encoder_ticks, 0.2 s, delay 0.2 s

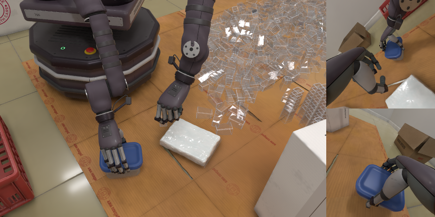R joints -54 108 -26 55 32 -8 14, 577 294 79, 1 25 -97, 94 32 9, 105, tips 18 -18 140, 20 103 140, 3 103 141, -13 103 136, -28 104 120. L joints 56 44 21 101 31 15 -116, 485 441 200, 5 7 -100, -81 59 0, 9, tips 16 -24 121, 16 -60 123, 7 -35 80, -9 -32 70, -22 -31 63. Torso joints 20. Camera 1126 530 895, -70 -13 -70, -18 98 0
1429,3278,1749,2671,2416,1959,2205,105,18,-18,140,20,103,140,3,103,141,-13,103,136,-28,104,120,2687,2549,2283,3200,2402,2219,728,9,16,-24,121,16,-60,123,7,-35,80,-9,-32,70,-22,-31,63,20

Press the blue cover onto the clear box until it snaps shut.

1429,3280,1748,2669,2416,1961,2206,90,16,29,144,20,74,140,4,87,140,-12,95,136,-28,101,121,2687,2549,2283,3200,2402,2219,728,81,18,16,139,19,-102,140,4,-82,135,-11,-63,125,-26,-45,109,20
